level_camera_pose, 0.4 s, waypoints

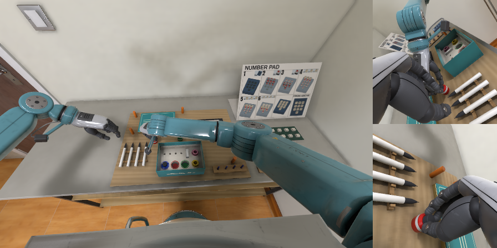R -162 542 345, 11 98 14, -80 0 60, 11, tips 15 34 125, 24 60 126, 6 60 125. L -298 439 286, 20 98 3, -97 20 -13, 17, tips 15 -25 125, 15 -70 125, 6 -43 74. Base. Camera 1392, 0 78 62, 100 0 0
R459635336511598514420500560011t500500500i500500500m500500500 L426610322520598503403520487017t500500500i500500500m500500500 B500500500

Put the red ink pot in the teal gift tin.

R460620336509598515413500549000t501514496i499493498m500494497 Lt500500499
